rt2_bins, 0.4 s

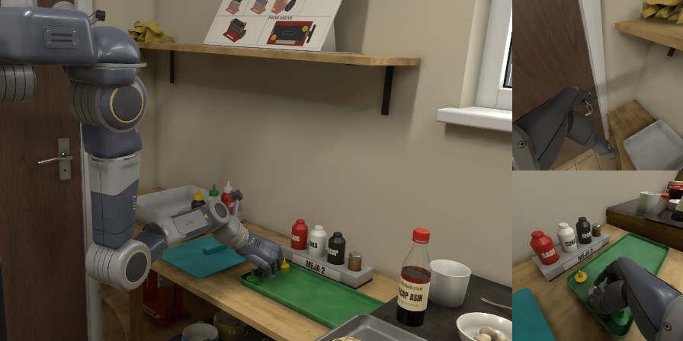R 553 -191 34, 52 24 -82, 42 -91 0, 8, tips 15 31 124, 16 65 125, 6 43 74, -10 40 66, -21 39 59. L 436 458 462, 47 -7 -88, -14 -99 0, 96, tips 15 12 123, 21 -106 124, 4 -106 125, -13 -107 122, -28 -104 102. Base. Camera -383 -975 602, 72 65 -25, 68 -73 5

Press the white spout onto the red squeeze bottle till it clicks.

0 128 128 129 128 128 128 255 128 132 128 128 124 128 128 128 128 128 128 128 128 128 128 128 128 128 128 128 128 0 128 128 128 128 128 128 128 128 128 128 128 128 128 128 128 128 128 128
